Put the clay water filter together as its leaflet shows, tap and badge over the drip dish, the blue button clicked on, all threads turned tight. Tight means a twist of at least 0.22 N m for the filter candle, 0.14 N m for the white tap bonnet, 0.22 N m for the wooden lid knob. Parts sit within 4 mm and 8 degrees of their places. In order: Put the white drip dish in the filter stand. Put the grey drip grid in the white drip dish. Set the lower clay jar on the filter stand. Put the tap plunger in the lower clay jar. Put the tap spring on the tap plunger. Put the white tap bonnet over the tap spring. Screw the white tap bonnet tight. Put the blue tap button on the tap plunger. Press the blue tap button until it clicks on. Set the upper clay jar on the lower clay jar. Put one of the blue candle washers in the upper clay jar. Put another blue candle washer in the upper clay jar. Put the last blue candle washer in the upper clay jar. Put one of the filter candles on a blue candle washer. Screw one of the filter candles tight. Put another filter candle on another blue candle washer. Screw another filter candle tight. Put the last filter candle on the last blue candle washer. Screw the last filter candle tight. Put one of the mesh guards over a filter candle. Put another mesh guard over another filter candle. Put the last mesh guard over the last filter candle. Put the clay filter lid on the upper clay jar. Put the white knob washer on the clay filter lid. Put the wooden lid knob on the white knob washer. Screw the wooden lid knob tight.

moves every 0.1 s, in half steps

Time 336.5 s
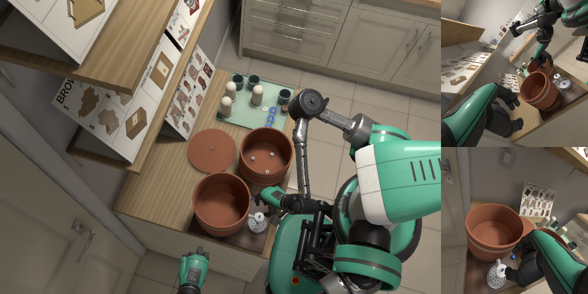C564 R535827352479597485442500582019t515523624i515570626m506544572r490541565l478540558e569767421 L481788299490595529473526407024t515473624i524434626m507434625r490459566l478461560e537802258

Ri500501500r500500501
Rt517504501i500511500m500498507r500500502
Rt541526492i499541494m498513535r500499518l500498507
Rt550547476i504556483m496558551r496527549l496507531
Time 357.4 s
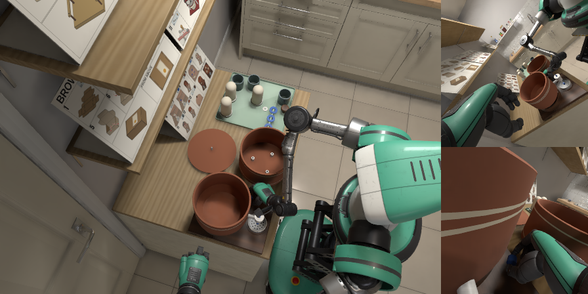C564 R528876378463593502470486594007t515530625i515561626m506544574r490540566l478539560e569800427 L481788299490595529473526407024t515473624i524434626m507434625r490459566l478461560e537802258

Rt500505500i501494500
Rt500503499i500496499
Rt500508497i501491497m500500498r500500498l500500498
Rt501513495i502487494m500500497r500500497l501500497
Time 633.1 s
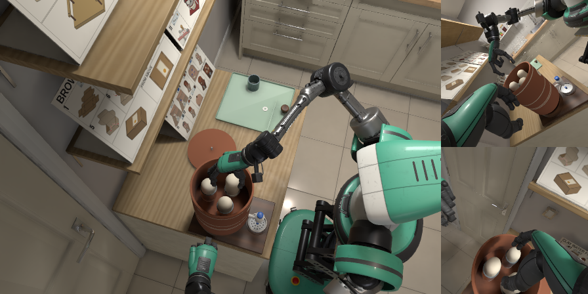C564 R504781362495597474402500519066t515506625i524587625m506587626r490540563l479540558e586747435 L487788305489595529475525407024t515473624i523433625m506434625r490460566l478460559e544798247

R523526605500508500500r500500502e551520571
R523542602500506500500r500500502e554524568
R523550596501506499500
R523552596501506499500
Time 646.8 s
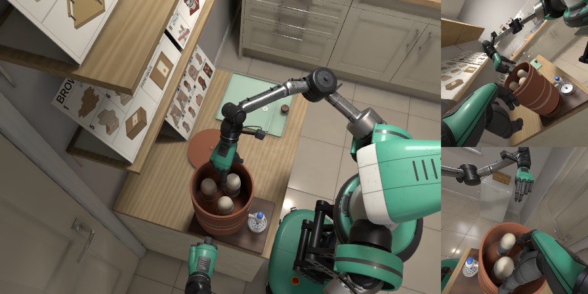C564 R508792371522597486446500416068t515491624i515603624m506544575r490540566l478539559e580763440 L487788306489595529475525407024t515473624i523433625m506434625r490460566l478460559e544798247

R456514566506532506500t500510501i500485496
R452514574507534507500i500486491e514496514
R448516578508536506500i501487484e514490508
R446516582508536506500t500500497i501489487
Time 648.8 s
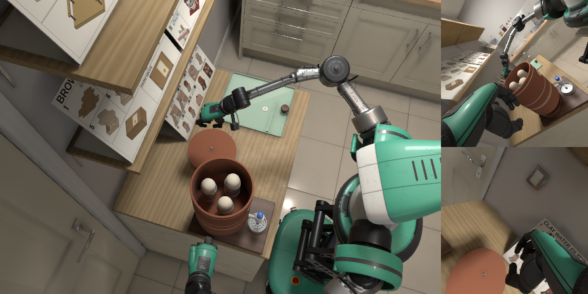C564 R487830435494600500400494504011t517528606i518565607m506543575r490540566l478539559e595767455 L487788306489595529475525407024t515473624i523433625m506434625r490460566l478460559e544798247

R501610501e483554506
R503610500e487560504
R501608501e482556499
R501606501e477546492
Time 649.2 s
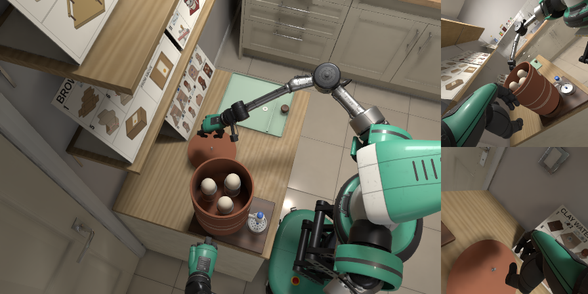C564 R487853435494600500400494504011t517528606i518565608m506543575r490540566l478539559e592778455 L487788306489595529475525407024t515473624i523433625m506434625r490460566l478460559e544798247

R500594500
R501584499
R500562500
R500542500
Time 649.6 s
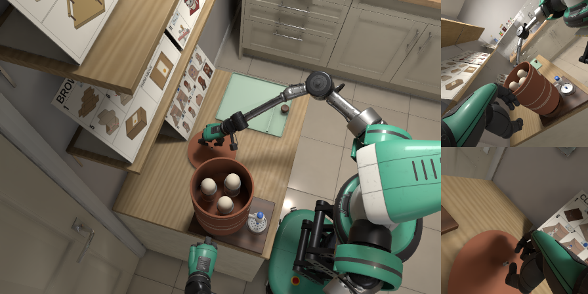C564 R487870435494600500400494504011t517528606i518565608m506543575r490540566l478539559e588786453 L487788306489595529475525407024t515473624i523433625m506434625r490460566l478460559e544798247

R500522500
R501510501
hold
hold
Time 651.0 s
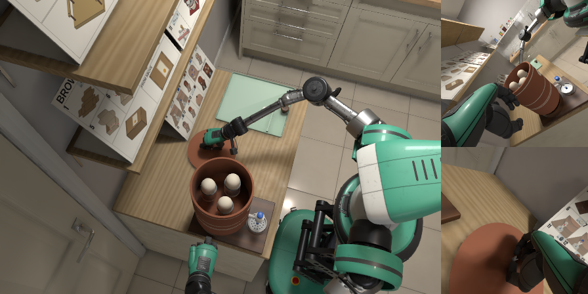C564 R488879436494600500400494504006t518531607i518561608m506543575r490540566l478539559e588792452 L487788306489595529475525407024t515473624i523433625m506434625r490460566l478460559e544798247

Ri500495500
Ri500495500
Rt500502500i501495500
Rt501503500i501495500
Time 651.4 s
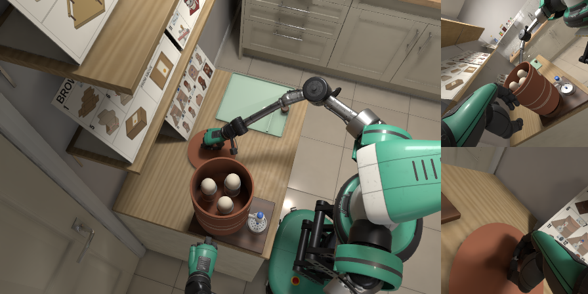C564 R487879436494600500400494504000t517535607i519555608m506543575r490540566l478539559e588792452 L487788306489595529475525407024t515473624i523433625m506434625r490460566l478460559e544798247

Rt500503500i500499500
Rt500499499i500499499
Rt500506496i501493495m500500498r500500498l501500499
Rt502513492i503486491m500500497r500500497l501500497
Rt503517490i504484489m500500497
Rt502516490m500500497r500500497l501500497
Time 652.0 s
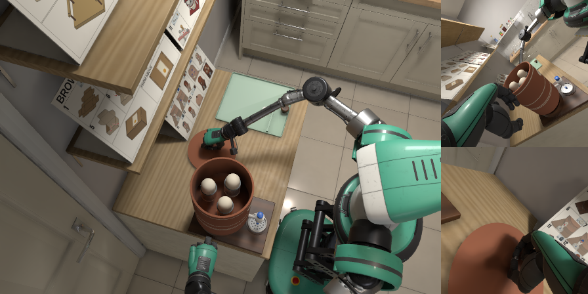C564 R487879436494600500400494504000t517536606i519554608m507543572r490540564l479539557e588792452 L487788306489595529475525407024t515473624i523433625m506434625r490460566l478460559e544798247

Rt502512493i503487492m500500497r500500497
Rt501508496i502491495m500500497r500500497l500500498
Rt501507496m500500497r500500497l500500498
Ri501492495m500500497r500500497l500500498
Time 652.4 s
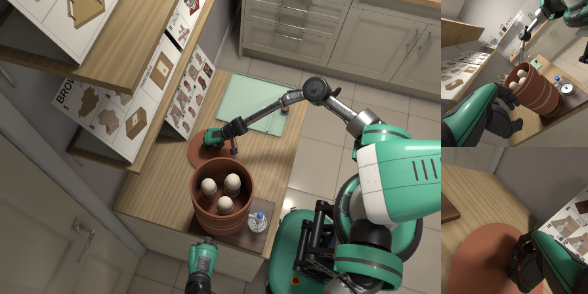C564 R488879436494600500400494504000t518536606i521553608m507544568r491540560l479540554e588792452 L487788306489595529475525407024t515473624i523433625m506434625r490460566l478460559e544798247

Rm500500497l500501498
Rm500500497r500501498l500501498
hold
Rm500501498r499501498l500501499
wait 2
Rm500501499r500502499l500501499
hold
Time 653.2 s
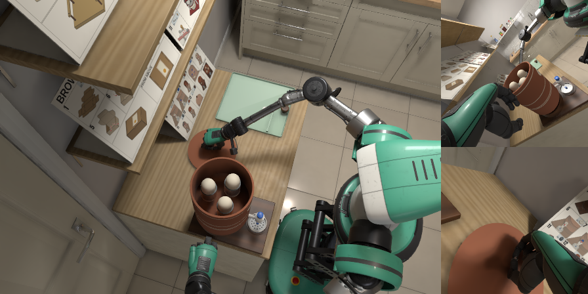C564 R488879436494600500400494504000t517535606i519553608m507545563r490542556l478542551e588792452 L487788306489595529475525407024t515473624i523433625m506434625r490460566l478460559e544798247

hold
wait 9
R500498500t501504498i501496498
R500496500500498500500t499500500i500499500
R500494500t500499500i500501500
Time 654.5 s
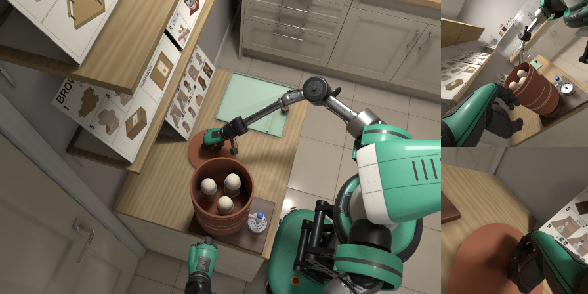C564 R487879436494600500400494503000t517535606i519554609m507545563r490543556l478542551e588792452 L487788306489595529475525407024t515473624i523433625m506434625r490460566l478460559e544798247

R500492500500502500500t500498500i500502500
R500492500500500500500t500498500i500503499
R501492499t500497500
R501492499t500492501i499510500m500499504r500500503l500498503
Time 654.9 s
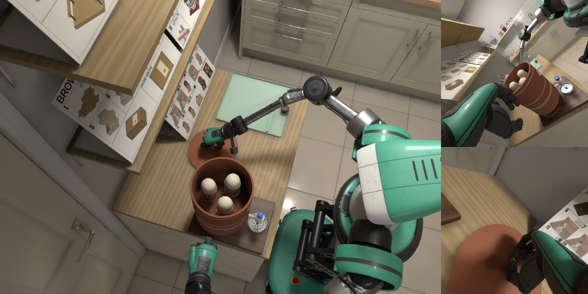C564 R488878436493600500400494503005t517531606i519557608m507545563r490543556l478542551e588791453 L487788306489595529475525407024t515473624i523433625m506434625r490460566l478460559e544798247

R500486500500502500500t500494501i499510500m500498507r500499504l500499503
R500474500t500498500m500498507r500498507l501498506
R500464500i499503500m500500506l500499504
R500472500m500500505r500500503l500500503
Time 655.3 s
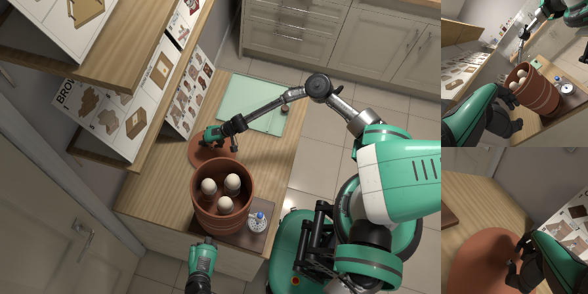C564 R487873436493600500400493504012t517528607i517566608m507543571r490541563l478540557e589789454 L487788306489595529475525407024t515473624i523433625m506434625r490460566l478460559e544798247

Rr500500502l500500502
Rr500500502
hold
Rr500500502l501500501
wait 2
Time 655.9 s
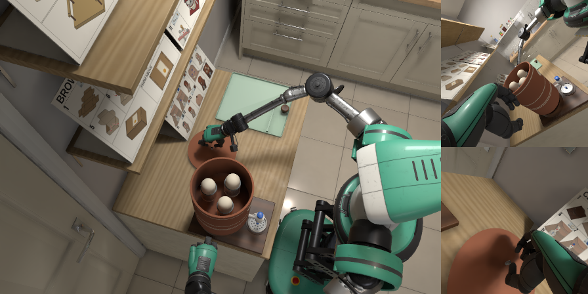C564 R487872436493600500400493504012t517528607i517566608m507543574r490541566l479540559e589789454 L487788306489595529475525407024t515473624i523433625m506434625r490460566l478460559e544798247

R503518500l500499501
R504536501
R504538501
R500528500t500503500i500497500
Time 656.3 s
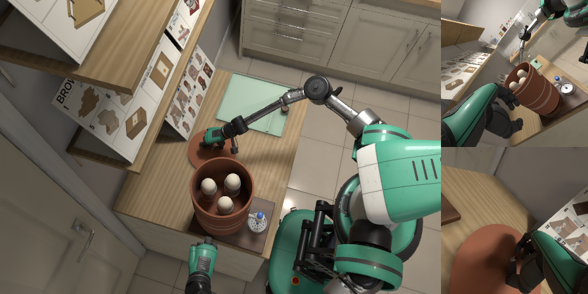C564 R488877436494600500400494504012t517528607i517566608m507543574r490541566l479539560e589792453 L487788306489595529475525407024t515473624i523433625m506434625r490460566l478460559e544798247

R500514500t500505500i500495500
R503508500
Ri501495500
Ri501495500
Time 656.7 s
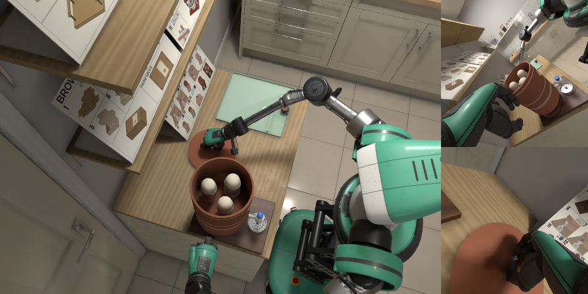C564 R488880436493600500400493504004t517533607i518560608m507543574r490541566l479539560e588793453 L487788306489595529475525407024t515473624i523433625m506434625r490460566l478460559e544798247

Rt500501500i501495500
Rt500502500i500495500
Rt500503500i500495500
Rt500503500i500499500
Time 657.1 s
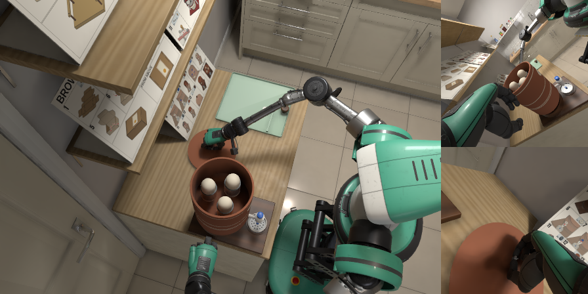C564 R488880436493600500400493504000t517535607i518556609m507543574r490541566l479539560e588793453 L487788306489595529475525407024t515473624i523433625m506434625r490460566l478460559e544798247

Rt500503499
Rt500499499i500498499
Rt501505497i502492496m500500499r500500498l500500499
Rt502511493i503486491m500500497r500500497l501500497
Rt503516490i504483488
Rt502516490m500500497r500500497l501501497
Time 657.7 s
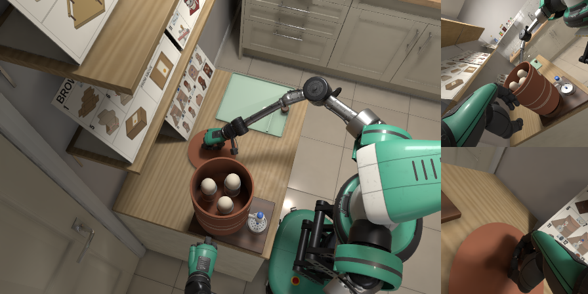C564 R488880436494600500400494504000t517537606i519554608m507543571r490541563l479539557e588793453 L487788306489595529475525407024t515473624i523433625m506434625r490460566l478460559e544798247

R500498500i503483488m500500497r500500497l501501497
R500496500t502512493i503486491m500500497
R500492500t501508496i502490495m500500497r500500497l500500498
R500484500t501507496i502491495m500500497l500500498e499488501
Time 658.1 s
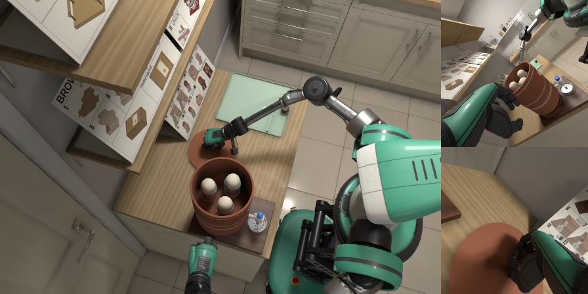C564 R488879436494600500400494504000t518537606i520554609m507543568r490541560l479540554e588793453 L487788306489595529475525407024t515473624i523433625m506434625r490460566l478460559e544798247

R499472499t501509495i502490494m500500497r500501497l500500498e503478503
R499452499t501511494i500489492m500500497r500501497l500501498
R500434500t502513492i498490492
R501424499t502514493i499490494m500501498r499501498l500501499
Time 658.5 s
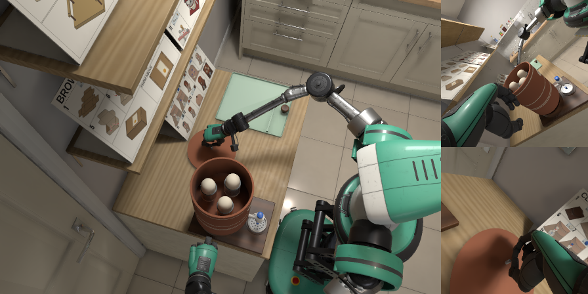C564 R488869436493600500400493504000t517540605i520549606m507543564r490541557l479541552e590788454 L487788305489595529475525407024t515473624i523433625m506434625r490460566l478460559e544798247

R500414500t503515492i502487492l500501499
R500424500t504516491i503486491m500501499r499501499
R501458501t504517490i503486490r500501499
Rt504517489i503486489
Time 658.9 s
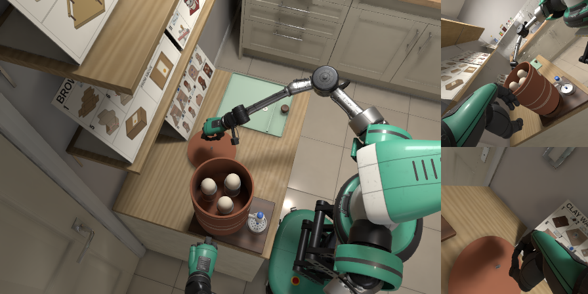C564 R488857436493600500400493504000t516540606i520549607m507545563r490543556l478542551e593782456 L487788306489595529475525407024t515473624i523433625m506434625r490460566l478460559e544798247

R500502500
R500500500t503514491i502488491m500501498r500501499l500501499
Rt503509495i502493495m500501497r500501498l500501498
Rt502504497i501497497r500501498
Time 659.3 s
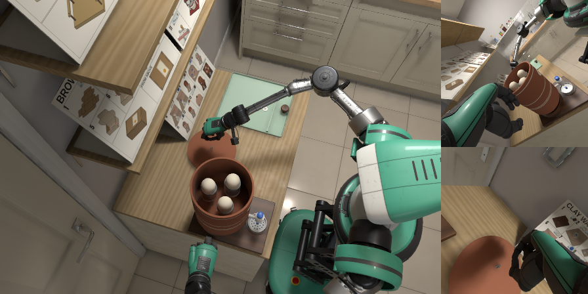C564 R488857436493600500400493504000t516540606i519549607m507546561r490543555l478542550e593782456 L487788306489595529475525407024t515473624i523433625m506434625r490460566l478460559e544798247

Rt501500499i500501499
Rm500500502r500500501l500499501
R500520500t501498500i500503501m500499504r500498502l501498502
R499546499t501493502i499509501m500497507r500498506l501498504
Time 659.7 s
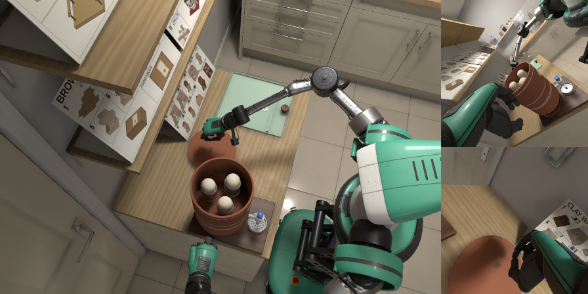C564 R488860436494600500400494504000t517538606i520552607m507545563r490542556l478541550e593783456 L487788306489595529475525407024t515473624i523433625m506434625r490460566l478460559e544798247

R499564499t500489501i498514501m499498511r500498509l500499506
R497562500t500490501i498512501r500499506l500499506
R499550499i499507500m500501506
R499536499t500498500r500500502
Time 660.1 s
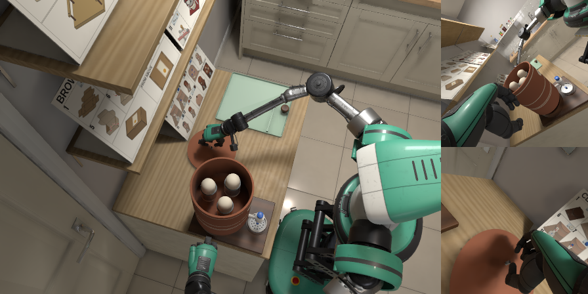C564 R487871436494600500400494504012t517528607i518566608m506543573r490541563l478540557e590789454 L487788306489595529475525407024t515473624i523433625m506434625r490460566l478460559e544798247

R500520500l500500502
R500510500m500500501r500500502
Rt500501500i500499500r500500502e497494497
Rl501500501
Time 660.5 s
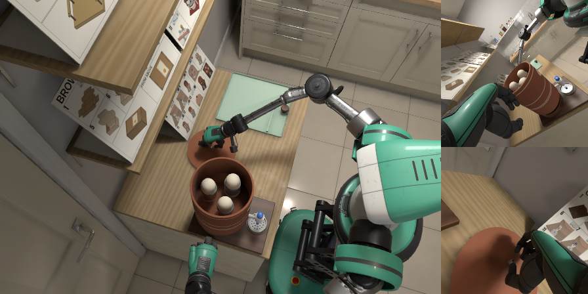C564 R487874436494600500400494504012t517528607i518566608m506544574r490541565l478540558e589790454 L487788306489595529475525407024t515473624i523433625m506434625r490460566l478460559e544798247

R500498500l501499501
hold
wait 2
R500514503
R501528504
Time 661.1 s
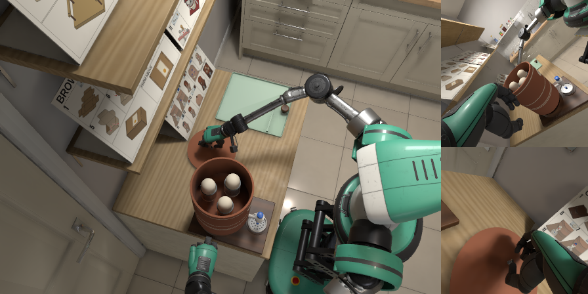C564 R487874436493600500400493504011t517528607i518565608m506544574r490541566l479539559e589790453 L487788306489595529475525407024t515473624i523433625m506434625r490460566l478460559e544798247

R501532504
R500522503t500502500i500497500
R501512501t500504500i500495500
R501504501t500504500i500495500
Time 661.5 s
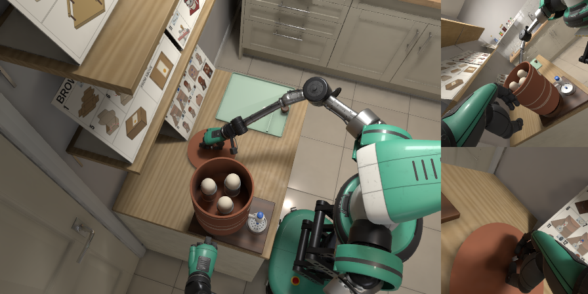C564 R487880436494600500400494504008t517530607i518563608m506544574r490541566l479539559e588793452 L487788306489595529475525407024t515473624i523433625m506434625r490460566l478460559e544798247

Rt500503500i500495500
R500500500t500502500i500495500
Rt500502500i501495500
Rt500503500i501495500
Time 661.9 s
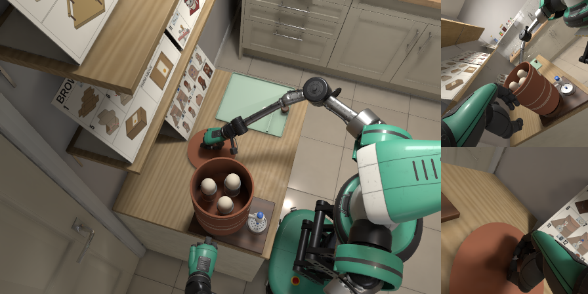C564 R487880436493600500400493504002t517533607i518558608m506544574r490541566l479539559e588793452 L487788306489595529475525407024t515473624i523433625m506434625r490460566l478460559e544798247

Rt500503500i501495500
Rt500503500i500500499
Rt500501499
Rt501505496i501493496m500500499r500500499l500500499
Rt502511492i503486492m500500497r500500497l500500498
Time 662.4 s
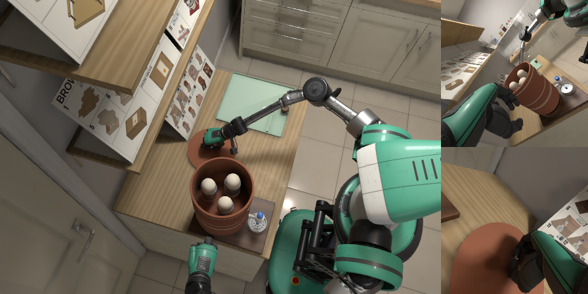C564 R487880436493600500400493504000t518537606i519555608m506544574r490541565l479539559e588793452 L487788306489595529475525407024t515473624i523433625m506434625r490460566l478460559e544798247

Rt502515490i503482489l501500497
Rt502514492i504485490m500500497r500500497
Rt501510495i502489494m500500497r500500497l501501497
Rt501507497i502492496m500500497
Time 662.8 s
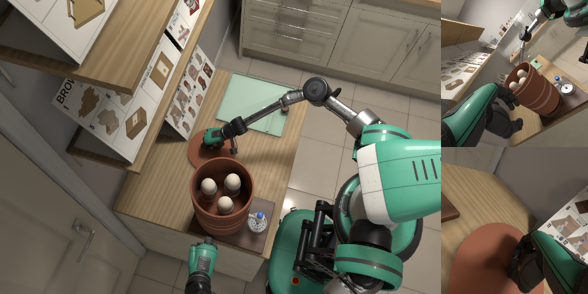C564 R487880436493600500400493504000t518536606i519554608m507544570r490541562l479539556e588793452 L487788306489595529475525407024t515473624i523433625m506434625r490460566l478460559e544798247

Rm500500497r500500497l500500498
Rt500507496i500492495m500500497r500500497l500500498
Rm500500497l500500498
Rm500500497r499501497l500501498
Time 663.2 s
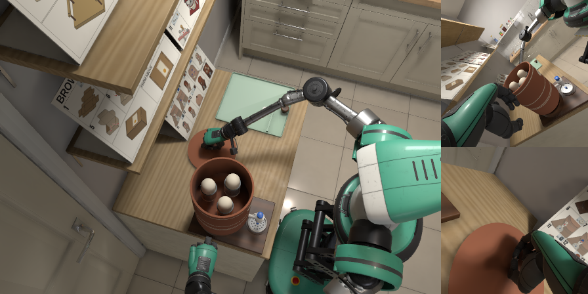C564 R487880436493600500400493504000t517536606i519554608m507544566r491541558l479540553e588793452 L487788306489595529475525407024t515473624i523433625m506434625r490460566l478460559e544798247

hold
Rm500501498l500501499
hold
Rm500501498r500501499l500501499
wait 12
R500498500t501504498i501496498
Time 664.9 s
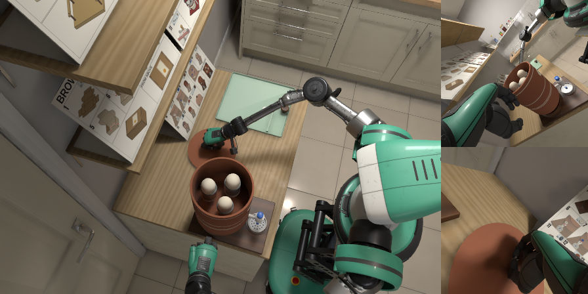C564 R487880436493600500400493504000t517536606i519554608m507545562r490542556l478541551e588793452 L487788306489595529475525407024t515473624i523433625m506434625r490460566l478460559e544798247

R500496500500498500500t499500500i500499500
R500494500t500499500i500501500
R500492500500502500500t500498500i500502500
R500492500500502500500t500498500i500503499
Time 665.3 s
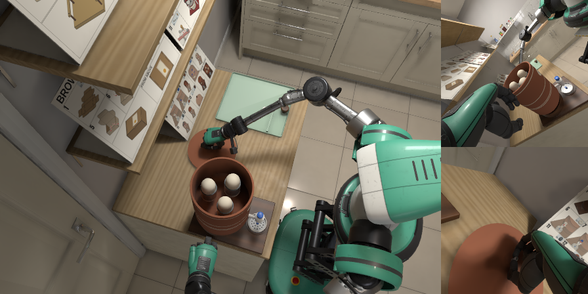C564 R487879436494600500400494504001t517534606i519555609m507545562r490542556l478541551e588793453 L487788306489595529475525407024t515473624i523433625m506434625r490460566l478460559e544798247

R500492500500498500500t500497501i499503500
R501490501500498500500t500492501i499510500m500499504r500500503l500500502
R501486501500502500500t500494501i499509500m500499506r500499504l500499503
R500474500t500497499m500500506r500497505l501498506
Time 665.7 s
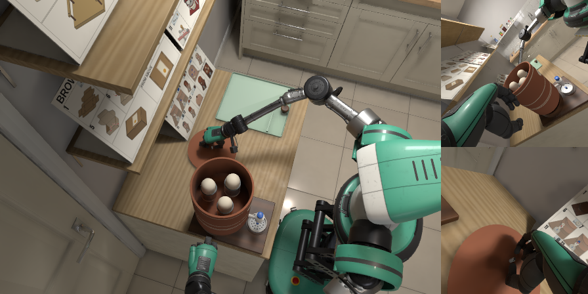C564 R487877437493600500400493504012t517527607i518565608m507544567r490541559l478541553e589792453 L487788306489595529475525407024t515473624i523433625m506434625r490460566l478460559e544798247

R500466497m500500506r500499506
R501472499m500500506l500500503
Rr500501503l500500502
Rr500500502l500500502
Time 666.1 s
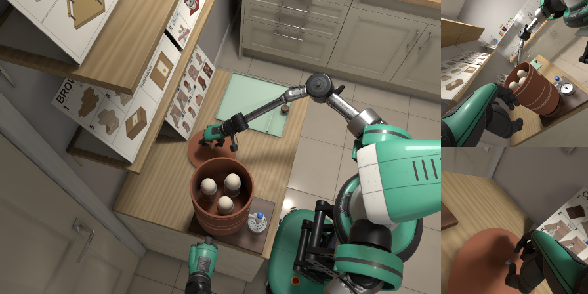C564 R488872436493600500400493504013t517527606i518566608m507544574r490541565l478540558e590790454 L487788306489595529475525407024t515473624i523433625m506434625r490460566l478460559e544798247

hold
hold
R500518500r500500501
R500534503e487510490
R501536501e489512492
